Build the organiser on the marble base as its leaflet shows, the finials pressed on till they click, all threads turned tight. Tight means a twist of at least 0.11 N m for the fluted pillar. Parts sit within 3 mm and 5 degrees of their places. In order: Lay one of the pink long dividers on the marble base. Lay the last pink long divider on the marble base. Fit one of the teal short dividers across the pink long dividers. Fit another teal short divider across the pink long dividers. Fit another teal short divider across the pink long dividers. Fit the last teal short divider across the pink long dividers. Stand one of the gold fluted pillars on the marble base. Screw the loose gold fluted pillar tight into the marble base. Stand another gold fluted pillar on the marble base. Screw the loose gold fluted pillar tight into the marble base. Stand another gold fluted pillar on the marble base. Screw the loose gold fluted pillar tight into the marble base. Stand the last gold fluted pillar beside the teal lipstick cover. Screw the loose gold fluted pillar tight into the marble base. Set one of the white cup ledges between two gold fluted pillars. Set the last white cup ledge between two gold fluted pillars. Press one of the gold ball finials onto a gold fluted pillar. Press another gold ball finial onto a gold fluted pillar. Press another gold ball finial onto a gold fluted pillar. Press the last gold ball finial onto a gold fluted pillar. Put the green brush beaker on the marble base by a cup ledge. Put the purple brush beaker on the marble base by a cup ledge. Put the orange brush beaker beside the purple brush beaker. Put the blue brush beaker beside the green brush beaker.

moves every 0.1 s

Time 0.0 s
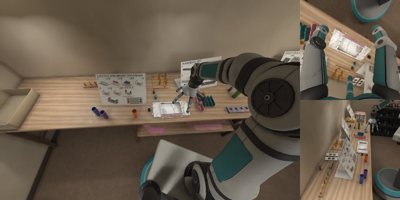C556 R564655356500600500407500536158t500410647i585472647m553573647r447573647l415472647e559533273

R501499499
Ri502499499l498499499
Ri510497495l490497495
R500499498i519494489l481494489
Ri518494489l482494489
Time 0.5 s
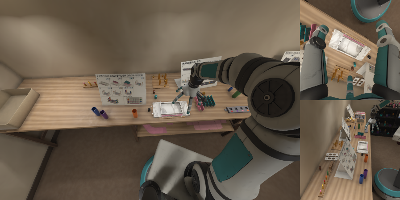C556 R564655356500600500407500536158t500410647i598468640m553573647r447573647l402468640e559533273

Ri516495489l484495489
Ri511496491l489496491
Ri507498494l493498494
hold
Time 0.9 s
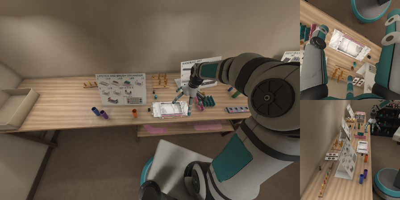C556 R564655356500600500407500536158t500410647i612464630m553573647r447573647l388464630e559533273

hold
R502500499500501500500t500504500m498497500r502497500
R503500500500503500500t500507500m496494500r504494500
R505501502500506500500t500510500m494492500r506492500
R507503503500509500500t500510500m494492500r506492500
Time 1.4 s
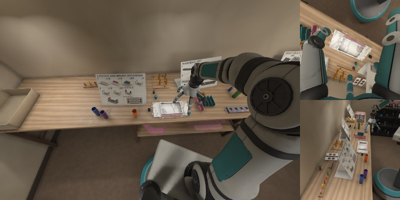C556 R565656357500600500409500540148t500418647i612464629m548567647r452567647l388464629e559533274

R509505505501513500500t500508500m494492500r506492500
R511506506501516500500t500506500m494492500r506492500
R513506507500519500500t500505500m494491500r506491500
R514507509500521500500t500506500m494491500r506491500
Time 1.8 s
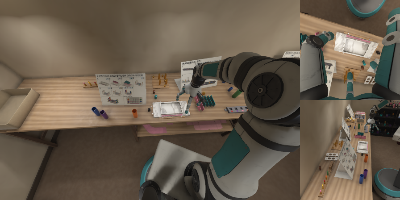C556 R569658360500600500420500561125t500427647i612464629m541556647r459556647l388464629e560535278

R515508510500522500500t500507500m494491500r506491500
R516508509500523500500t500507500m493491500r507491500
R516508509501523500500t500508500m493491500r507491500
R516508510501523500500t500508500m493491500r507491500
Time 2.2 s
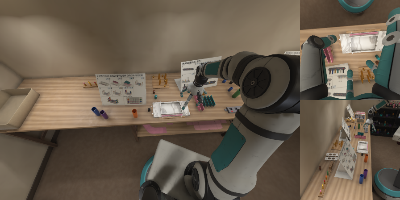C556 R575662365500600500446500584101t500436647i612464629m533545647r467545647l388464629e563538284

R516508510500523500500t500508500m493491500r507491500
R516508510500523500500t500508500m493491500r507491500
R515509509500523500500t500509500m493490500r507490500
R515508509501523500500t500510500m493490500r507490500
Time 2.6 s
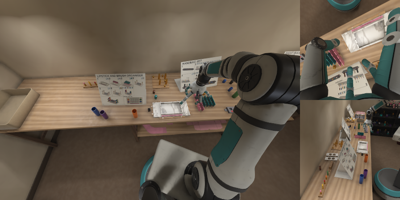C556 R581666369500600500474500596079t500445647i612464629m526536647r474536647l388464629e566542290

R516508510501522499500t500510500m493490500r507490500
R516508509500522499500t500510499m493491499r507491499
R516508510500523500500t500511499m493491499r507491499
R516508510501523500500t500511500m493491500r507491500
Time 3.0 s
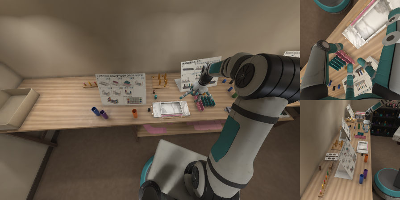C556 R589670374500600500512500599048t500460646i612464629m517523647r483523647l388464629e569546296

R516508509501523500500t500511500m493490500r507490500
R515508509500523500500t500511500m496494500r504494500
R516508509500523500500t500511500m497495499r503495499
R516509510500522500500t500511500m498497500r502497500
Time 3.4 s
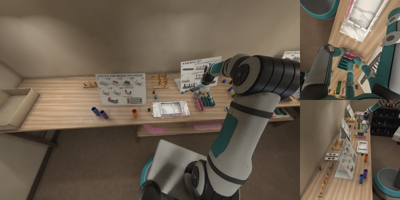C556 R594674378500600499542501591027t500472647i612464629m511515647r489515647l388464629e573550301

R515508510501522500500t500511500
R515508509501523500500t500506497i498500502m495493497r505493497l502500502
R516508509500523500500t500501500i501500500m499499500r501499500l499500500
R516508510500523500500t500501500
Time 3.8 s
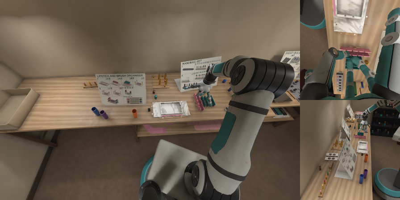C556 R601678383500600500570500571012t500484645i612463630m508510646r492510646l388463630e577556305

R516508510500523499500t500507497i499500501m497496497r503496497l501500501
R516508509501523499500t500500501i500500499m501501500r499501500l500500499
R515508509501522500500t500499500i501500499m500500499r500500499l499500499
R514507509500521500500t500498502i502499498m502503501r498503501l498499498
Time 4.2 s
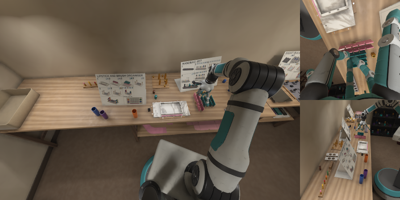C556 R608682389500600500592500539011t500485646i610464631m508510645r492510645l390464631e580561309

R513507508500519500500i502499498m501502501r499502501l498499498
R511506506501516500500i503499497l497499497
R509504505501512500500i501500499l499500499
R506502503500509500500
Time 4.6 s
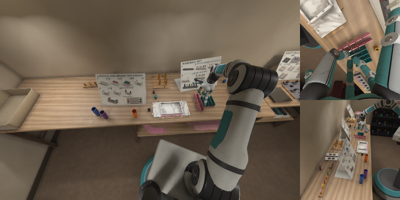C556 R613685392500600500599500516014t500485646i613463629m509512646r491512646l387463629e583566312

R504501502500506500500
R503501500500503500500
R502500499501502500500
R501499499
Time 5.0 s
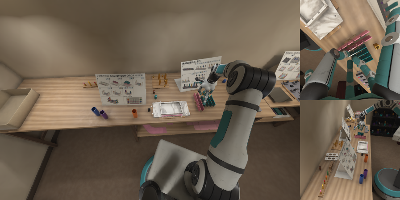C556 R614686393500600500600500509014t500485646i613464629m509512646r491512646l387464629e583568313

hold
R500499499500500500500
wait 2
R501499499
hold
R500502499
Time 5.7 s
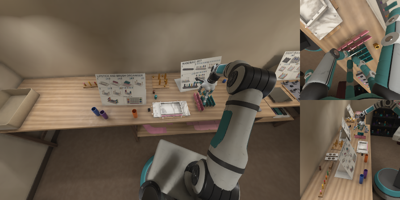C556 R614686393500600500600500509014t500485646i613464629m509512646r491512646l387464629e583568313

R500509499e500511501
R500515499e500519501
R501518499e500521500
R501513499e500516500
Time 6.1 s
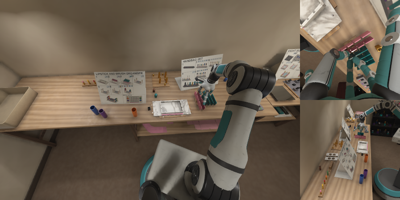C556 R614686393500600500600500509014t500485646i613464629m509512646r491512646l387463629e583567313

R500506498e500509500
hold
hold
R501500499
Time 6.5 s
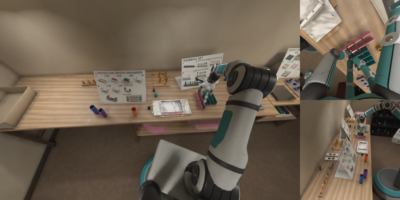C556 R614686393500600500600500509014t500485646i613464629m509512646r491512646l387463629e583567313

hold
R501501499
R500508499500501500500
R500518499
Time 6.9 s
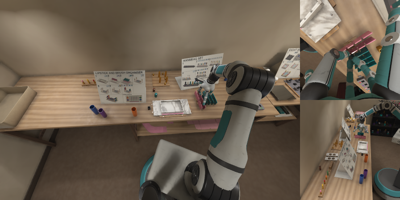C556 R614688393500600500600500508014t500485646i613464629m509512646r491512646l387463629e584568313

R500529500500501499500
R501535500500501499500
R500532500500501500500
R501525499
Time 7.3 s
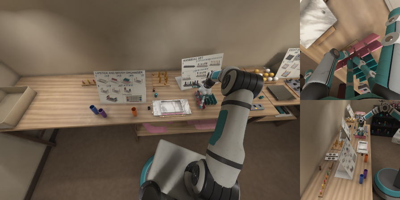C556 R614702393500600499600500507014t500485646i613464629m509512646r491512646l387463629e585576318

R501519499
R500516498
R500509499
hold
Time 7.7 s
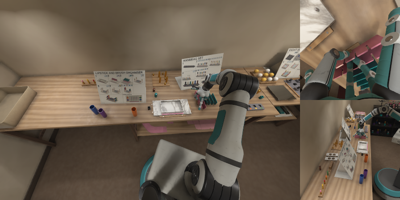C556 R614708394500600500600500507013t500485646i613464629m508512646r491512646l387463629e586581320

R501499499
hold
Rm501501501
hold
R501499498r499501501
R501498498
Rr499502501
R501499498
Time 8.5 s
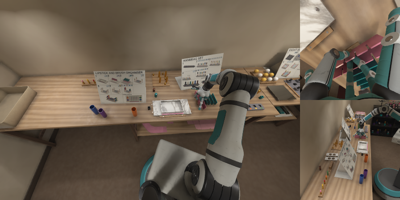C556 R614708393500600500600500507013t500485646i613464629m509512647r491512646l387463629e586580319

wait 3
Rt500503500m498498500r501498501
Rt500505500m496496500r502497500
Rt500505500m496496500r503496500
Rt500505500m496495499r504495499
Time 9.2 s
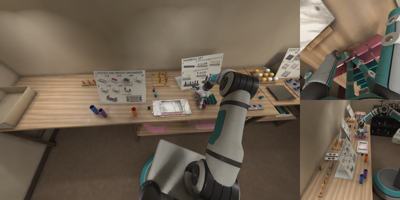C556 R615708393500600500600500507007t500489647i613464629m507509647r493509647l387463629e586580319

Rt500505500m495494501
Rt500500499m496495502r505494502
Rt500503498i499500501m497497497r503497498l501500501
Rt500507495i496501503m495494492r505494493l504501503
